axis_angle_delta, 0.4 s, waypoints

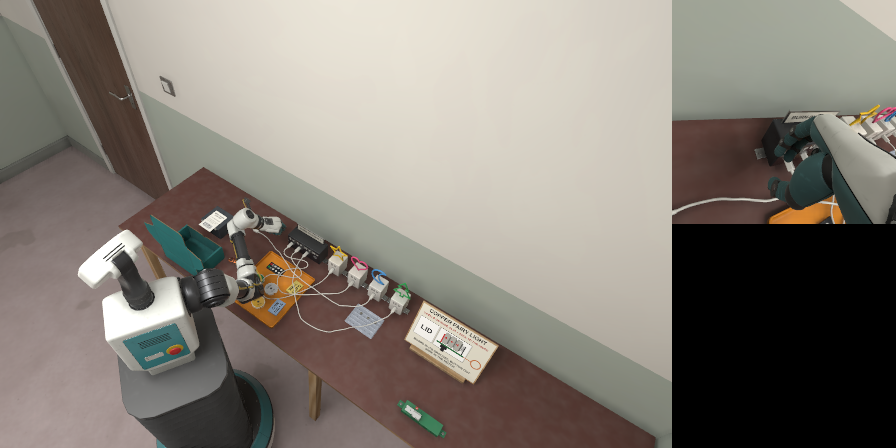R 470 -518 121, 19 -14 -97, -16 -98 11, 26, tips 15 26 124, 24 67 126, 6 68 125, -10 40 66, -22 39 59. Base. Camera -749 -214 1617, 58 -30 -76, -41 -91 4

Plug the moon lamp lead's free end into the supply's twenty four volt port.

position: 5.0 3.8 -1.1; rotation: -0.19 -0.02 0.98 26.9; gripper: 2.7; thumb: 0.0 0.0 0.0; index: 0.0 0.0 0.0; middle: 0.0 0.0 0.0; ring: 0.0 0.0 0.0; little: 0.1 0.0 -0.1
base: 0.0 0.0 0.0
